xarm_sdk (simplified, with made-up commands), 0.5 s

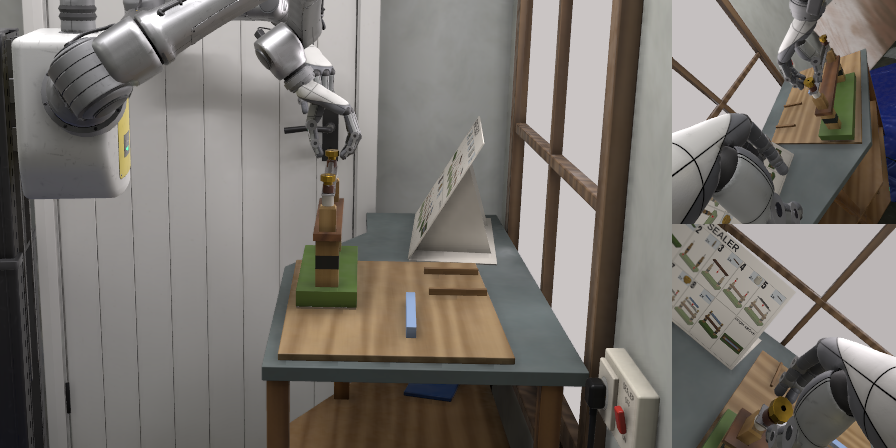R 531 131 256, 0 -1 -100, 98 -17 0, 33, tips 15 27 134, 25 75 135, 7 75 135, -11 76 131. L 525 401 305, 0 0 -100, -50 87 0, 20, tips 14 -26 134, 16 -76 135, 7 -47 80, -11 -43 71. Camera 232 -1849 609, 15 96 -25, 99 -15 1
right.set_servo_cartesian([531.4, 131.0, 255.8, 179.9, 0.5, 80.1])
right.set_gripper_position(267)
right.move_thumb(14.7, 26.6, 133.8)
right.move_index(24.6, 75.4, 135.4)
right.move_middle(7.0, 75.3, 135.4)
right.move_ring(-10.9, 75.5, 131.5)
left.set_servo_cartesian([525.0, 400.9, 305.3, -179.9, -0.1, -150.0])
left.set_gripper_position(164)
left.move_thumb(14.5, -25.6, 133.7)
left.move_index(16.4, -76.4, 135.1)
left.move_middle(7.0, -47.3, 79.8)
left.move_ring(-10.6, -43.3, 71.3)

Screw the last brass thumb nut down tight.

right.set_servo_cartesian([530.9, 129.4, 255.8, 180.4, 0.0, 130.0])
right.set_gripper_position(198)
right.move_thumb(15.7, 32.6, 133.8)
right.move_index(24.6, 69.4, 135.4)
right.move_middle(7.0, 70.3, 135.4)
right.move_ring(-10.9, 70.5, 131.5)
left.set_servo_cartesian([524.9, 400.7, 305.4, -179.9, 0.0, -150.0])
left.set_gripper_position(166)
left.move_thumb(14.7, -26.2, 133.8)
left.move_index(16.2, -76.0, 135.0)
left.move_middle(6.9, -47.4, 80.0)
left.move_ring(-10.7, -43.3, 71.4)
